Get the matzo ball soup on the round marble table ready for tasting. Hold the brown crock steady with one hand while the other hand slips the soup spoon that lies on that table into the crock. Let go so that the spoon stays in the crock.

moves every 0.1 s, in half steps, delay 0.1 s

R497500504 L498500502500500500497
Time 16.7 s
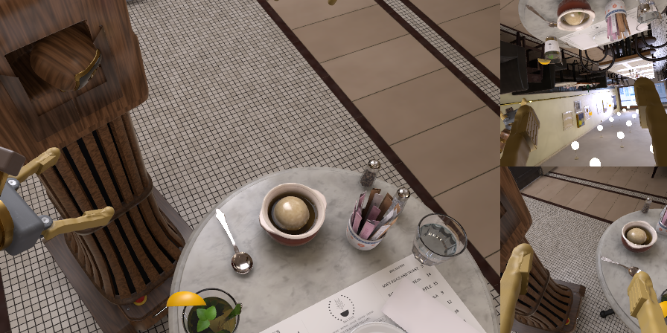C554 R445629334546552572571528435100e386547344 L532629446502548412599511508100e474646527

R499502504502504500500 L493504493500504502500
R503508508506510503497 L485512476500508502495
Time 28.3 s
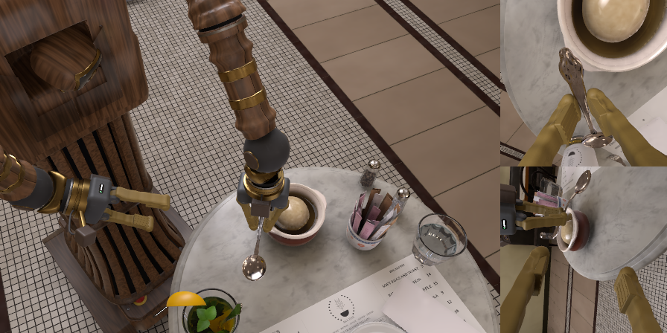C554 R463676349588547506453588497071e408577330 L512687350501600495598498479009e477574396

L529474510519544494500
L529474510519544492500
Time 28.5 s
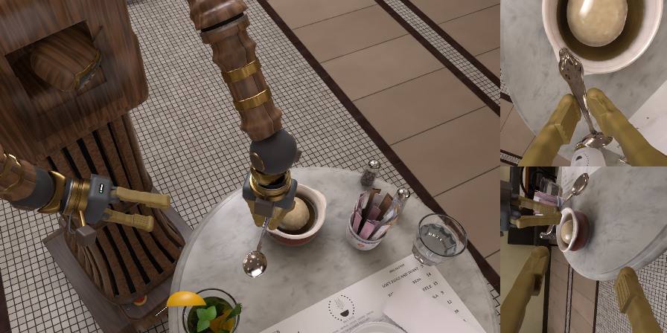C554 R463677349588547506453588497071e408577330 L515684350503600502593498463009e477575396

L529474510517544490500
L529476508517544490500
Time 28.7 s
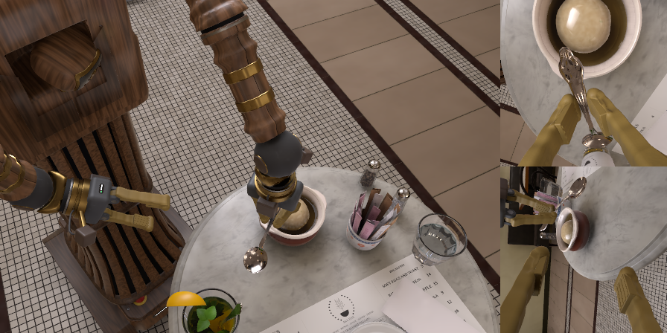C554 R463677349588547506453588497071e408577330 L518682351506600507587498451009e477575395

R499498504500500500497 L529476508516544488500
R507502507500500498500 L529478508516544488500
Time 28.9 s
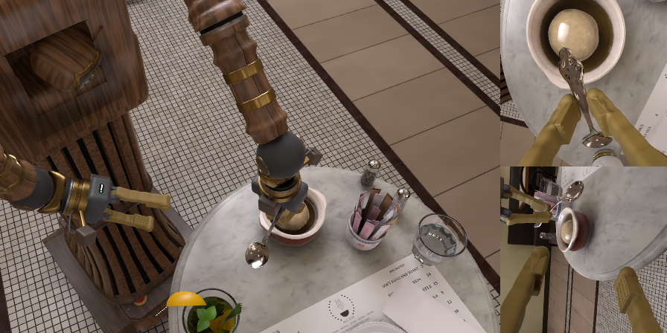C554 R463677349588547506453588497070e408577330 L520681351509599510582498443009e476576395

R517506510501498496493 L529478508514544486500
R528514514501498492500 L529478508514544486500e514534488
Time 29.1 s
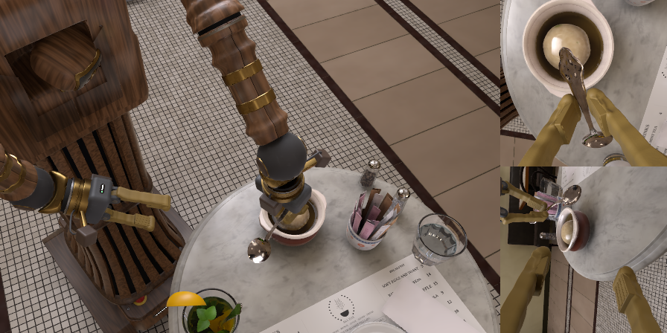C554 R464677349588546506454589497063e409578330 L523679352514598512574498432009e475576394

R540520517501498490494 L529478508514544484500e521530495
R554526519502498486500 L527478506512544483500
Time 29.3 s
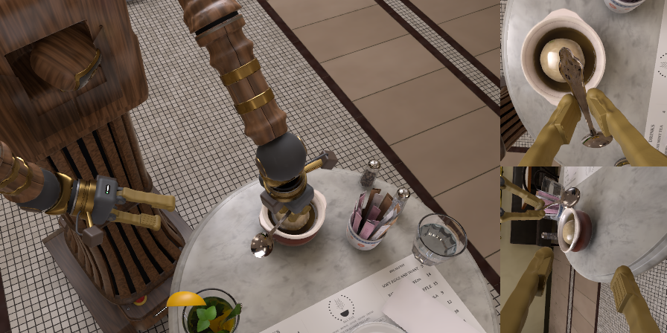C554 R468679350590544507456590497057e411581330 L525677352520597514564498423009e475575394

R564530521502496484494 L527480506510544483500
R570532519502496482500 L527482506510544483500
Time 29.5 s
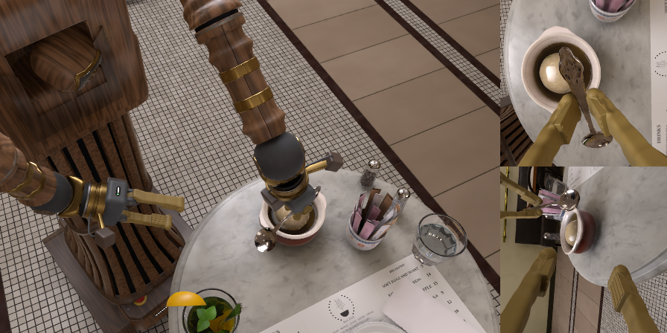C554 R473681352591540508460592497051e414586330 L528676352527595514554498416009e475574395

R572532518501496480494 L527482506509544481500e509522491
R575534516501496480500 L526482505509544481500e511518493
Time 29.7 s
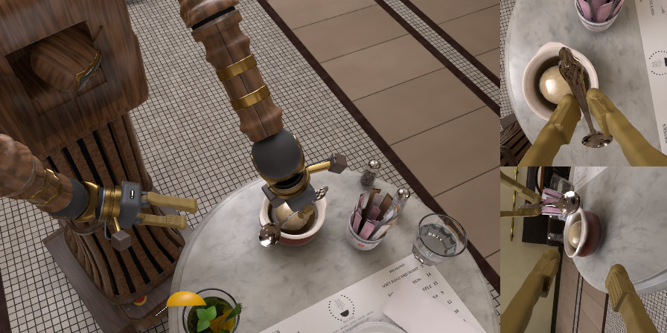C554 R479684353593535509465594497045e416592331 L531675353533593513542498409009e473573395

R575534514503496480495 L526482503507544481500e515516496
R573532510502496482500 L524484503505544480500e511516493
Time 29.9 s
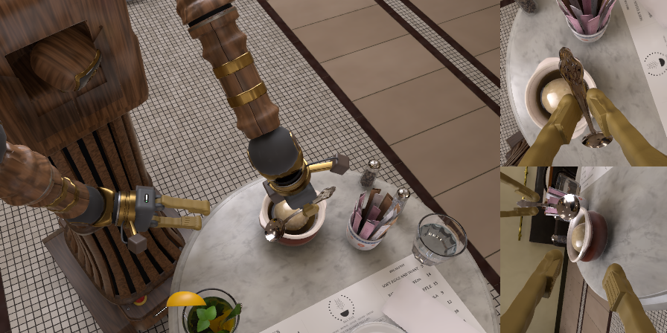C554 R486687354595529510471596497040e419598331 L533673353540591511530498405009e473572395

R570530505502496482500 L526484503505544480500e514514498
R562526504502496484500 L524484503505544480500e516512500
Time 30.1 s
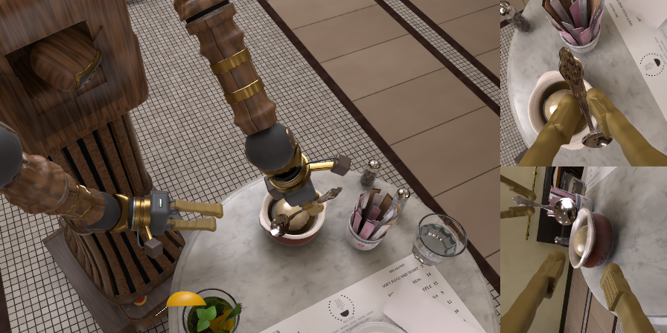C554 R492690354596524512476597497040e420604332 L536672353546588506517498402009e471570396

R552522503502498488496 L522486503504540482500e522514501
R538516503501498492500 L516488502502532484500e524516499
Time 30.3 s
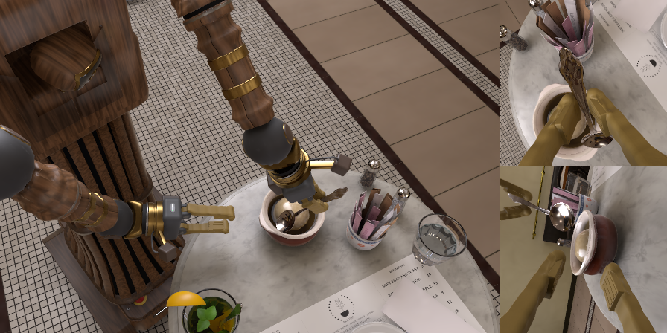C554 R497692354597520513480598498036e421609333 L538671353551586501505499400009e471569396

R524510503499498494500 L510492501502524488500e527520497
R512504502 Le527524497
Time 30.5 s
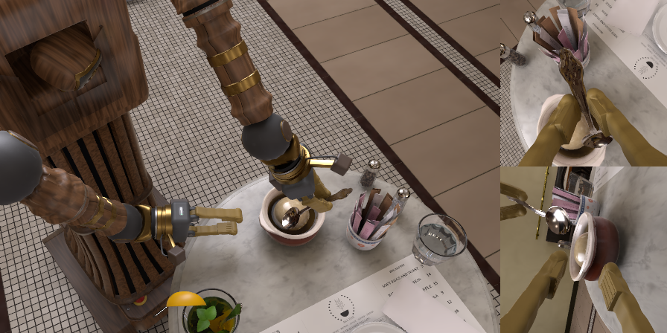C554 R500693354597518513482598498036e422612334 L539670353555584498497499400009e471568397

R504502501500500498500
hold
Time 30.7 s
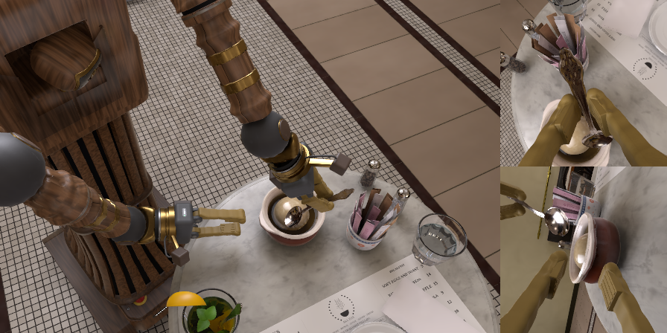C554 R501694354598518514483598497036e422613334 L540670353556583496494500400009e470568397

hold
hold
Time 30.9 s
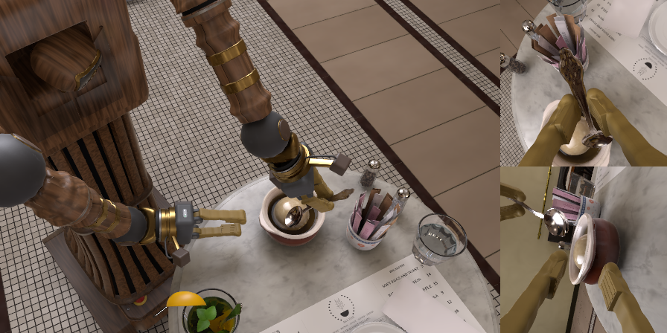C554 R501694354598518513483598498036e422613334 L540670353556583497494500400009e470568397

hold
hold
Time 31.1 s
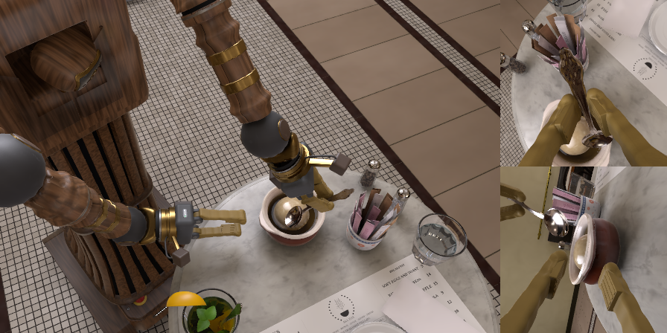C554 R501694354598518513483598498036e422613334 L540670353556583497495500400009e470568397

L496498501
R496498503
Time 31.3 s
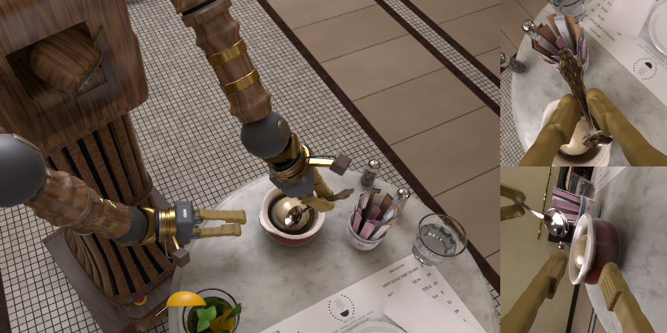C554 R501694354598518513483598498036e422613334 L540670353556583497495500400009e470568397

hold
L494498501
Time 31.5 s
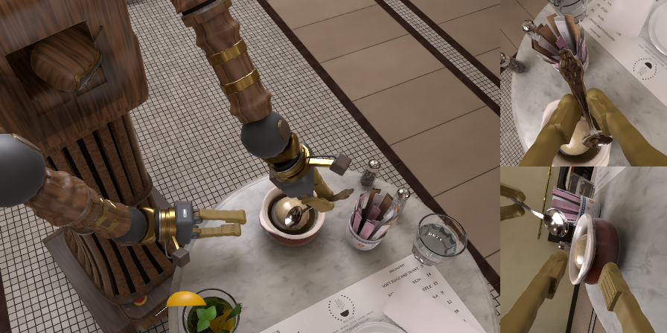C554 R501694354598518513483598498036e422613334 L540670353556583497495499400009e471568397

hold
hold
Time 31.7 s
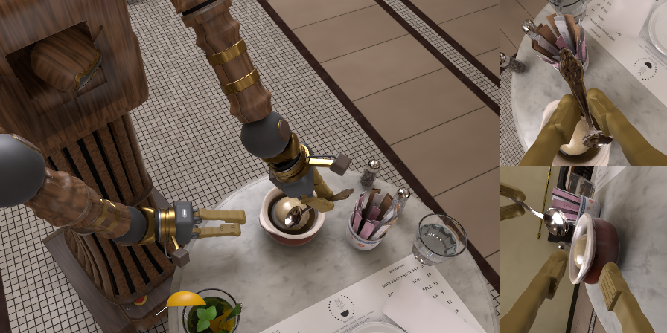C554 R501694354598518513483598498036e422613334 L540670353556583497495499400009e470568397

hold
Le550522507
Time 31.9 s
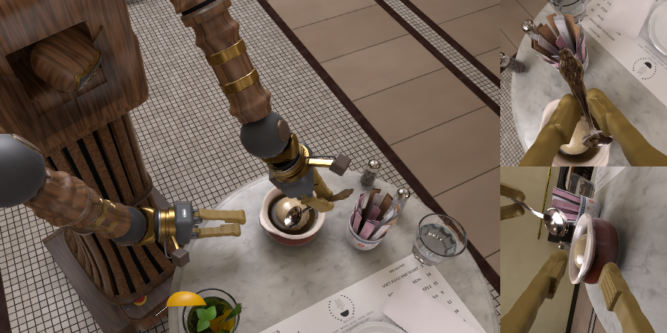C554 R501694354598518513483598498036e422613334 L540670353556583497495500400009e470568397

Le563522514
Le572522520
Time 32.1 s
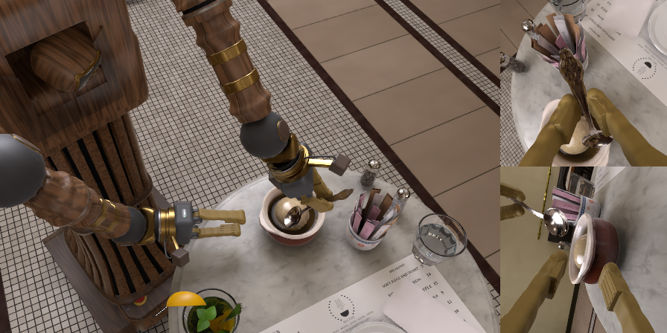C554 R501694354598518513483598498036e422613334 L539670352556583497495500400009e473568398

R503500504501500496496 L500498502498504500500e566524517
R513508506501498492500 L502496502499508496500e553524511
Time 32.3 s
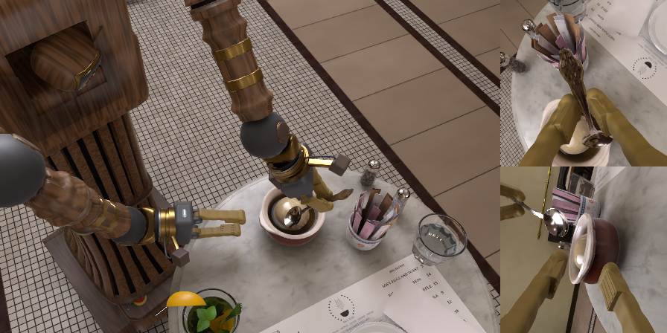C554 R501694354598517513483599498035e422613334 L540670352556583496494499400009e476567400

R525514509502498486493e496566501 L504496503497516494500
R535520511502498482500e492590501 L508496501495524489500
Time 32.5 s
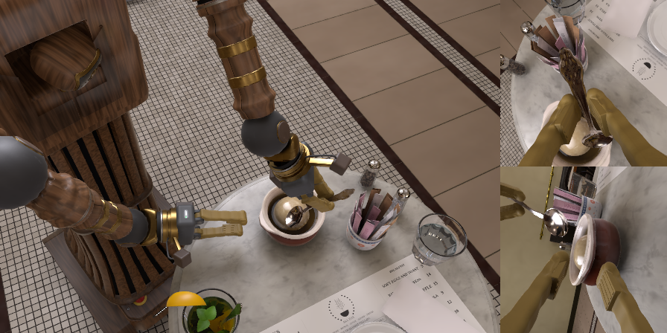C554 R503695354598514514486599498028e422617334 L540670353557582494491499400009e478567401

R533518508502498482500e488588500 L508496501495526489500e511522491
R521512507e490566501 Le538524505
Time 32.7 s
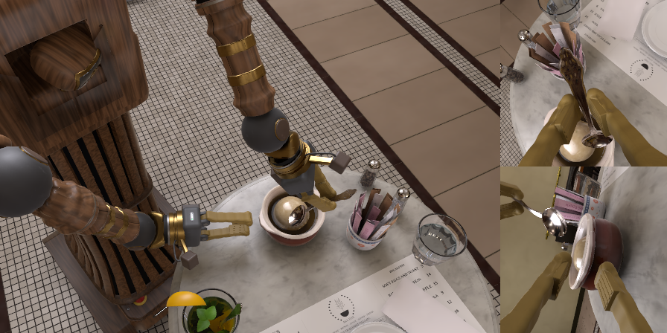C554 R507697355599508515492600499028e421624334 L542670352558580488483498401009e475566400

L498498502499510496500e572524524
Le594528539
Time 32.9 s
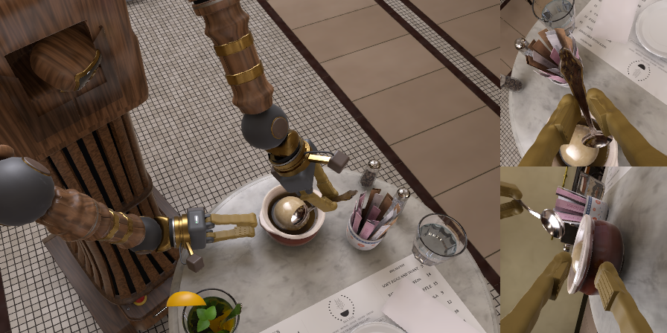C554 R508698355599506515494600499028e421626334 L542669352559579486480498402009e477566402

Le601536544
R501500504 L501496504499506496500e588538538
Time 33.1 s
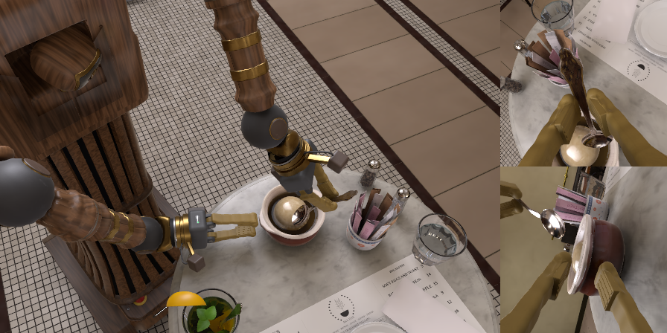C554 R508698355599506515494600499028e421627334 L542670352559579486479498402009e484566406

R513500506500500498500 L508494503497518492500
R523500507 L514494504496530487500
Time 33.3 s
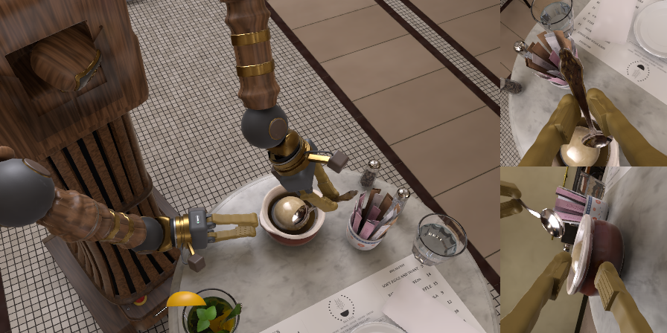C554 R509698355599506515494600499028e421627334 L543669352560578483476498403009e489566410

R527500510 L516496504494536483500
R523498507 L516496504494538483500
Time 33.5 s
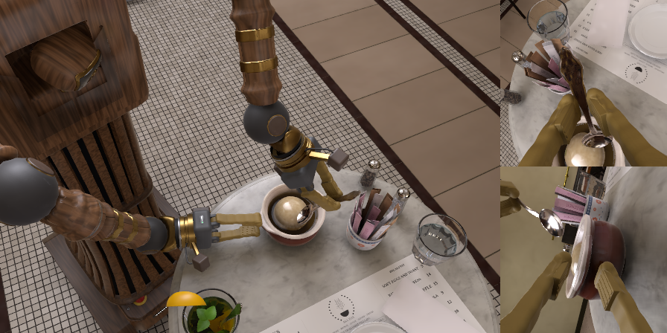C554 R511699356599505515495600499028e422628335 L544669352561575476466498406009e490566411

L514496504496538485500
R503498504500500500473 L512496504496532487500
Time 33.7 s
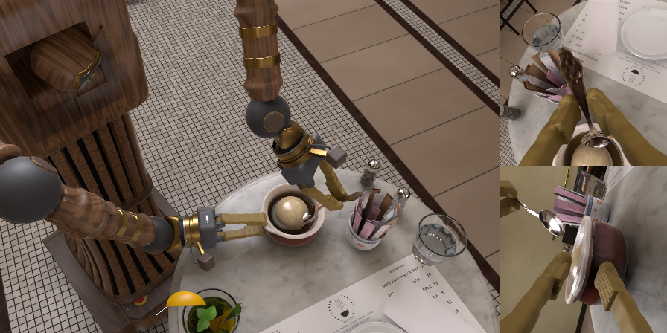C554 R513699356599505515495600499028e422629336 L546668352562572468456498410009e493566414

L508496503497524490500
L504496503497516492500
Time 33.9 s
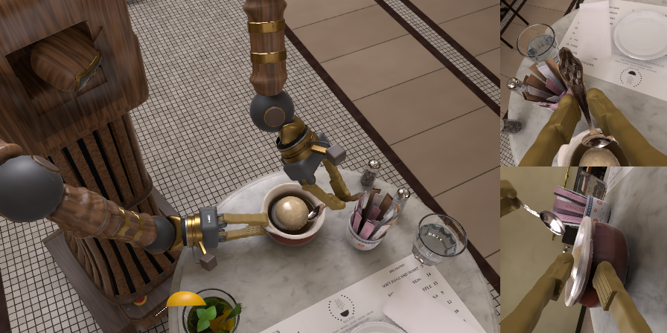C554 R513699356599506515495600499008e422629337 L547668351561569462448498414009e497567418

hold
L499500506
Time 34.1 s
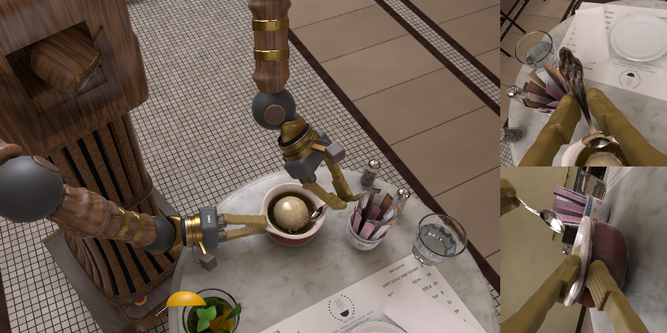C554 R513699356599505515495600499007e422629337 L547668351561568459446499416009e498567419

hold
hold
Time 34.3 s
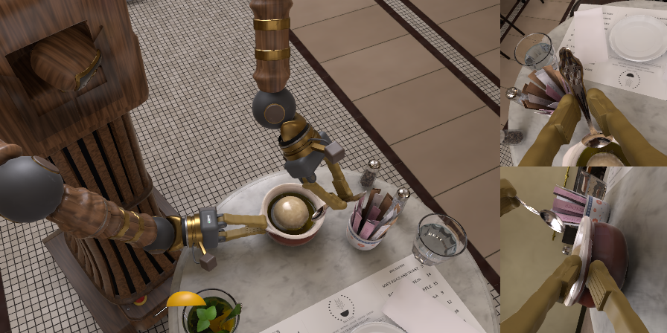C554 R513699356599505515495600499007e422629337 L547668351561568459445499416009e499568420

hold
hold
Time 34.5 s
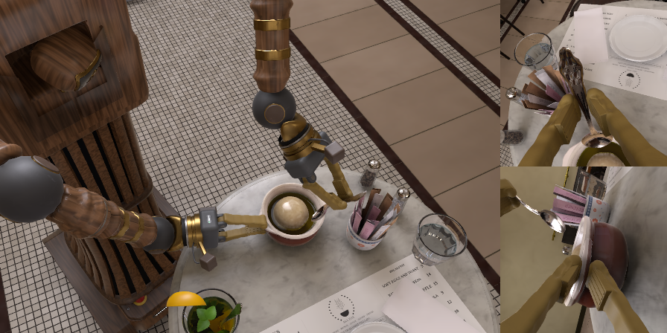C554 R513699356599506515495600499007e422629337 L547668351561568459445499416009e499568420

hold
hold
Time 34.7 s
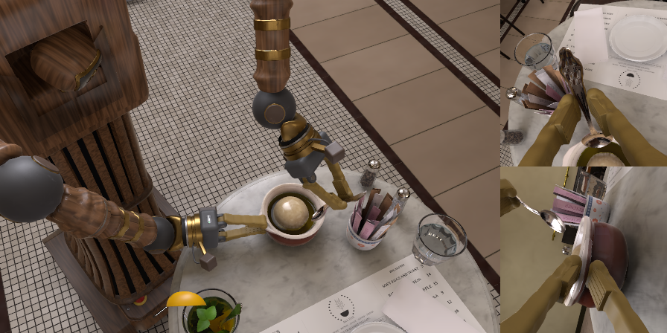C554 R513699356599506515495600499007e422629337 L547668351561568459445499416009e499568420

hold
L499500508
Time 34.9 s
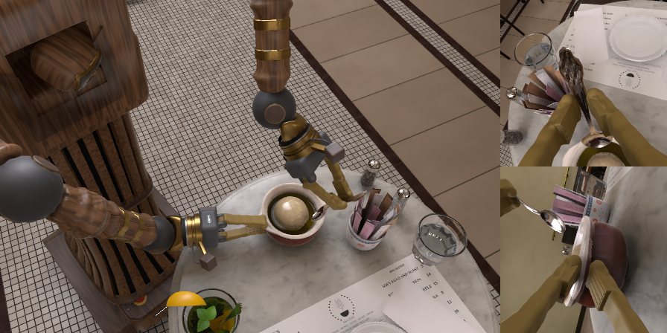C554 R513699356599506515495600499007e422629337 L547668351561568459445499416009e499568420

hold
hold
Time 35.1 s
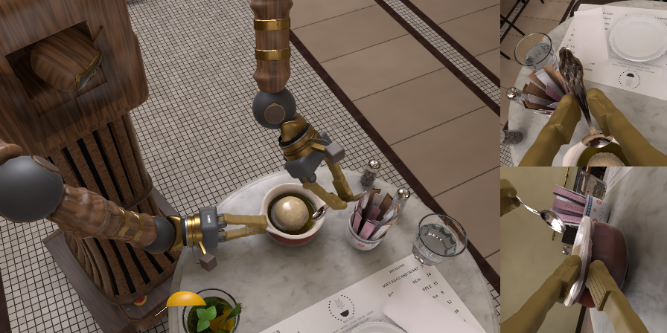C554 R513699356599506515495600499007e422629337 L547668351561568459445499416009e499568420

hold
hold
